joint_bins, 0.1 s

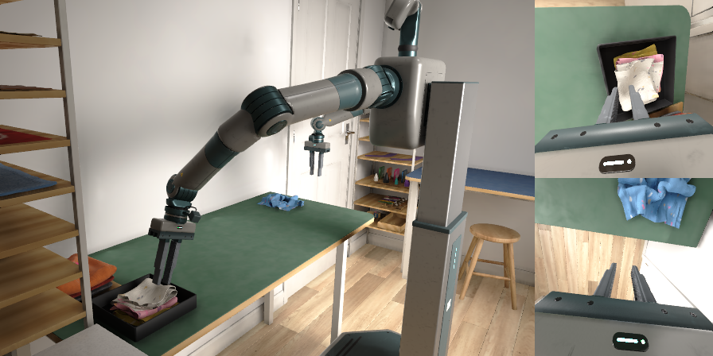R joints 78 52 -103 90 -98 67 -51, 612 -379 909, 0 0 -100, 100 2 0, 35. L joints 58 81 -101 77 70 -49 12, 397 800 843, -1 32 -95, -1 95 32, 25. Torso joints 856. Base. Camera -464 1469 1396, 58 -78 -24, -80 -61 2

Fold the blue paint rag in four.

128 128 128 128 128 128 128 70 131 132 131 133 131 124 125 49 128 128 128 128
